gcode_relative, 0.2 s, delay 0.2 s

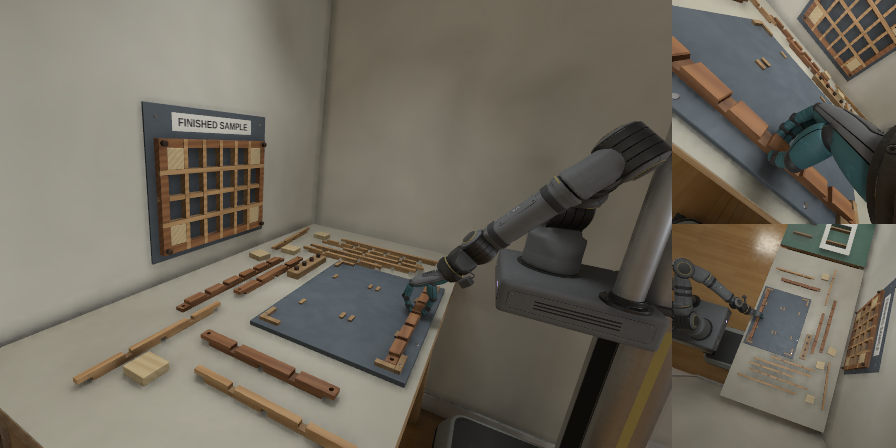R 345 223 829, 1 4 -100, 100 -2 1, 17, tips 13 25 104, 20 55 105, 5 55 104. Base. Camera 249 992 1236, 39 -88 -27, -90 -43 9

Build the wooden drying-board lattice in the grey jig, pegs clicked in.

G91 G1 X1.2 Y0.3 Z-1.0 A0.1 B-0.5 C0.5 S17.9
M100 (thumb) 0.0 -8.2 2.0
M100 (index) 0.1 5.1 1.0
M100 (middle) 0.0 4.1 1.0
